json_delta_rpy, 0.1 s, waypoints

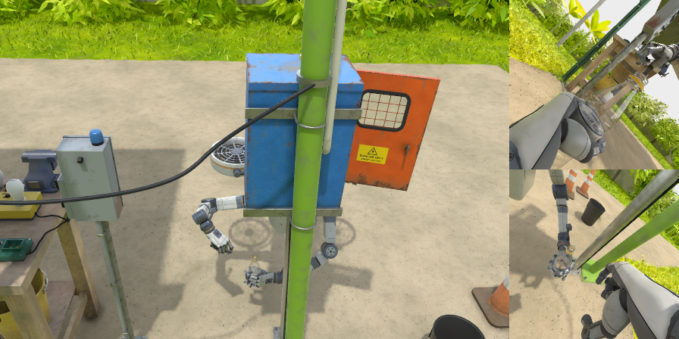R 295 -376 491, 1 1 -100, 46 89 1, 39, tips 15 10 115, 15 84 116, 7 44 74, -10 40 66, -21 39 60. L 262 -239 303, -56 -83 1, -82 55 -14, 22, tips 15 -23 123, 20 -66 124, 4 -53 124, -13 -56 120, -28 -88 109. Camera 1777 -324 2029, -82 5 -57, 4 100 3

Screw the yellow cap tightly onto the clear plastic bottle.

{"right": {"position": {"x": 0.1, "y": -0.1, "z": 17.0}, "rotation": {"roll": -0.1, "pitch": -0.4, "yaw": 0.0}, "thumb": {"thumb_x": 0.0, "thumb_y": -0.1, "thumb_z": 0.0}, "middle": {"middle_x": 0.0, "middle_y": 0.1, "middle_z": -0.1}, "ring": {"ring_x": -0.1, "ring_y": -0.1, "ring_z": 0.0}, "little": {"little_x": 0.3, "little_y": 0.0, "little_z": 0.0}}, "left": {"position": {"x": -0.1, "y": 0.0, "z": 17.5}, "rotation": {"roll": -0.1, "pitch": 0.1, "yaw": 0.1}, "grip": 0.07, "thumb": {"thumb_x": 0.5, "thumb_y": -7.8, "thumb_z": -0.9}, "index": {"index_x": 0.5, "index_y": 3.0, "index_z": -0.7}, "middle": {"middle_x": 0.6, "middle_y": 2.6, "middle_z": -0.4}, "ring": {"ring_x": 0.0, "ring_y": 0.6, "ring_z": -0.1}, "little": {"little_x": 0.3, "little_y": -0.3, "little_z": 0.1}}}
